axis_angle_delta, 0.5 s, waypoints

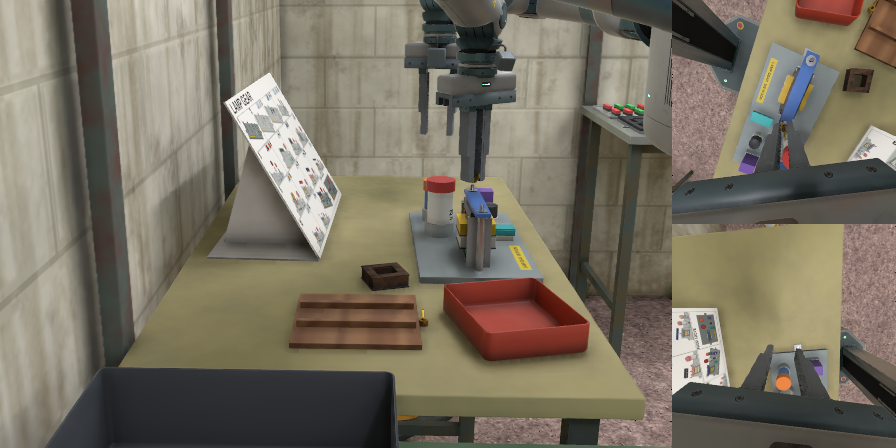R 425 -401 168, 0 0 -100, -97 23 0, 39. L 385 -142 138, 0 0 -100, 87 50 0, 12. Base. Camera 562 1195 454, 4 -96 -29, -100 -4 0

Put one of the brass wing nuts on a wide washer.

right position: 0.0 0.0 0.0
left position: 0.1 0.0 -1.1; rotation: 0.83 -0.41 -0.36 0.2; gripper: 0.7
base: 0.0 0.0 0.0
